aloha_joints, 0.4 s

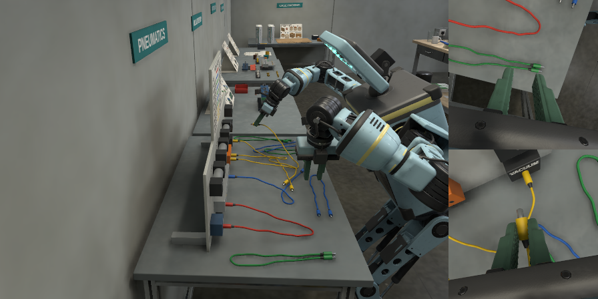R joints 152 65 -125 116 73 -65 65, 548 -360 157, 52 -8 -85, -18 -98 -1, 13. L joints 143 78 -87 103 116 -108 -54, 408 416 278, 2 -25 -97, -100 -5 0, 26. Torso joints 409. Base. Camera 595 1331 761, 6 -91 -40, -100 -6 -2
[2.495, 1.356, -1.521, 1.794, 2.020, -1.892, -0.944, 0.23, 2.651, 1.128, -2.183, 2.027, 1.282, -1.137, 1.136, 0.12, 0.409, 0.000, 0.000, 0.000]

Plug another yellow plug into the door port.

[2.495, 1.357, -1.522, 1.795, 2.019, -1.892, -0.945, 0.23, 2.466, 1.126, -2.069, 1.792, 1.355, -0.990, 0.749, 0.00, 0.409, 0.000, 0.000, 0.000]
